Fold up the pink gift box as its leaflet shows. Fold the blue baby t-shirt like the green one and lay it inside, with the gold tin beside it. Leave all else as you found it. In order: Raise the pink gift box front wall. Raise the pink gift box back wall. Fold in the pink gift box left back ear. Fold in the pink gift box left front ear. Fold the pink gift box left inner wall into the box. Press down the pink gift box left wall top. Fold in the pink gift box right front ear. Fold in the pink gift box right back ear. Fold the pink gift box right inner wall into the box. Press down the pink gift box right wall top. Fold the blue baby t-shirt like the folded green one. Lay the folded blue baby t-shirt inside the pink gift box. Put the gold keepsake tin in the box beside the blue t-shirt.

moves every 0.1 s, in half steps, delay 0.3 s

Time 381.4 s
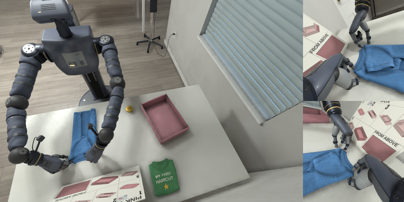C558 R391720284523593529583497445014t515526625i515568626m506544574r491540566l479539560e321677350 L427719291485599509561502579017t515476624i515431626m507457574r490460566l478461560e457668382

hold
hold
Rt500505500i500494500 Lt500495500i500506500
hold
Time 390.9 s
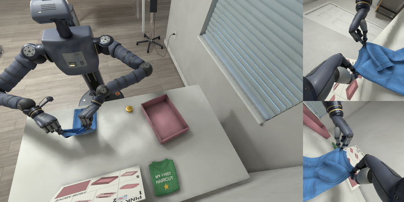C558 R385689315541574447576440476000t509542624i518550625m506545563r490542556l478542551e272684371 L420689322502572431566551555000t515461625i516447626m507455562r490457556l478459551e500670416

R490498549465500492500 L490498549468500493500
R490502549467500491500 L489502552468500493500
R488506550468500493500 L489506552468500493500
R488510550468500493500 L488510550470500492500
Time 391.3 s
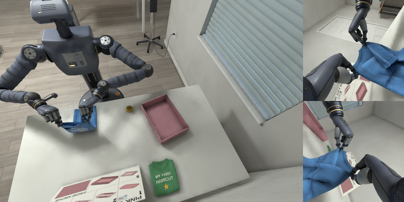C558 R383686326544557431573433491000t509542624i518550625m506545563r490542556l478542551e268693380 L418686332505554416569559542000t515461625i516447626m507455562r490457556l478459551e502679423

R489514547471500494500 L489514547472500493500
R491516546479500497500 L489516547475500494500
R490518544488502499500 L490518544e495528537
R492518539 L490518540495500498500e499514527
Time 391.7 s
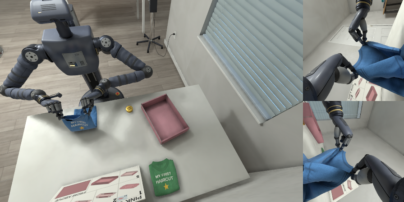C558 R381686335547539421570429506000t509542624i518550625m506545563r490542556l478542551e266706394 L416686342507536407572563530000t515461625i516447626m507455562r490457556l478459551e501692432

R495512522 L494510525e500506515
R497504508 Le503502505
R500502500t509520493
hold
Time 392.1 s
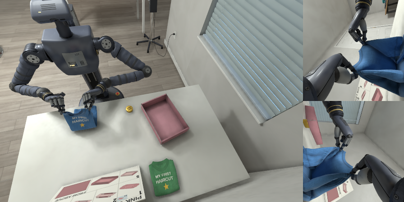C558 R379689345547527416568429515000t508542624i518549625m506545563r490542556l478542551e267714409 L413689352508522403574564521000t515461625i516447626m507455562r490457556l478459551e500698440

hold
Rt509521493i503482491
L498502501
R496508511 L497510512
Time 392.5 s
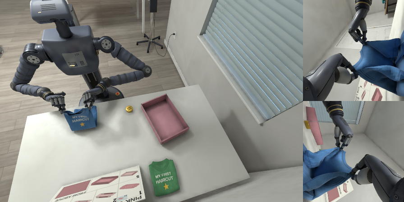C558 R378690346547527416568429515000t507542624i518548625m506545563r490542556l478542551e267714410 L413690353508522403574564521000t515461625i516447626m507455562r490457556l478459551e500699441

R493518528 L493520528
R493526536 L493526536
R493530536t510513495i501494497 L493530536
R493532532 L493532532
R494532525 L493532528
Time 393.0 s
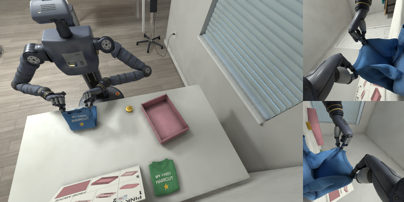C558 R378691348547527416568429515000t505547622i519540621m506545563r490542556l478542551e266715414 L413691355508522403574564521000t515461625i516447626m507455562r490457556l478459551e500700443

R495532522 L495532522
R496532520 L496532520
R496530515 L496532515e497506512
R497530512 L497530512
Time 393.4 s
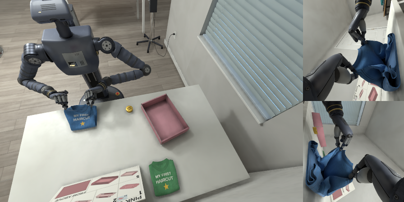C558 R376699356547527416568429515000t507551621i519537620m506546563r490542556l478542551e268719429 L411699363508522403574564521000t515461625i516447626m507455562r490457556l478459551e499703449

R499520507 L499520507
R499508503
hold
hold
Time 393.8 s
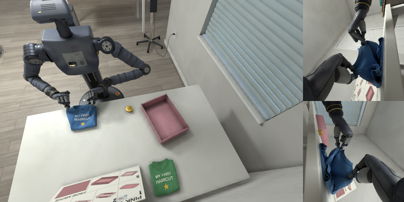C558 R375705359547527416568429515000t507551621i519537620m506546563r490542556l478542551e271721440 L410705367508522403574564521000t515461625i516447626m507455562r490457556l478459551e498705453

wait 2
R501500502 L498500501
R501504502 L499504503
R501508502 L500508504
R501510502 L502510504
